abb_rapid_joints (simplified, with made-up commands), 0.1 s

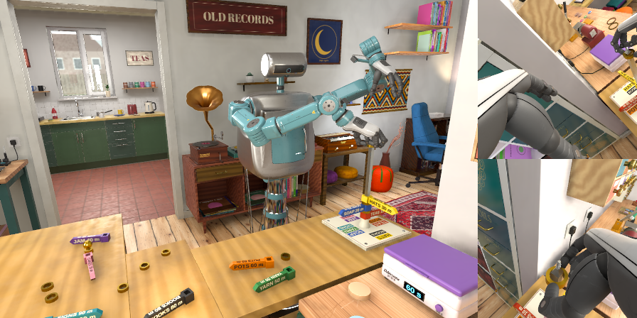R joints 81 13 -55 70 68 -66 44, 606 27 322, -13 53 -84, 97 25 0, 15, tips 17 25 106, 17 66 107, 6 45 65. L joints 125 48 -77 101 87 -99 52, 468 229 495, 0 0 -100, -100 0 0, 96, tips 15 12 123, 21 -106 124, 4 -106 125. Torso joints 384. Base. Camera 1305 -796 559, -88 39 -26, 41 91 -3
T_ROB_R: MoveAbsJ [81.3,13.4,-55.0,70.4,67.6,-66.3,44.3], v10, fine, tool0;
T_ROB_R: g_MoveTo 15.3;
T_ROB_R: Set_thumb [16.9,25.1,106.0];
T_ROB_R: Set_index [17.3,66.3,107.5];
T_ROB_R: Set_middle [6.1,44.7,64.8];
T_ROB_L: MoveAbsJ [124.8,47.7,-77.4,100.7,87.3,-98.6,52.4], v10, fine, tool0;
T_ROB_L: g_MoveTo 96.0;
T_ROB_L: Set_thumb [15.2,12.0,123.1];
T_ROB_L: Set_index [21.2,-105.7,124.2];
T_ROB_L: Set_middle [4.1,-106.2,125.3];
Set_torso [383.7];
Set_base [0.0,0.0,0.0];

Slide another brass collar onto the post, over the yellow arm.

T_ROB_R: MoveAbsJ [77.0,14.0,-55.9,71.5,65.5,-63.1,43.7], v200, fine, tool0;
T_ROB_R: g_MoveTo 13.1;
T_ROB_R: Set_thumb [17.5,25.9,105.5];
T_ROB_R: Set_index [18.3,63.4,105.8];
T_ROB_R: Set_middle [6.2,44.7,64.9];
Set_base [0.0,-0.1,0.0];
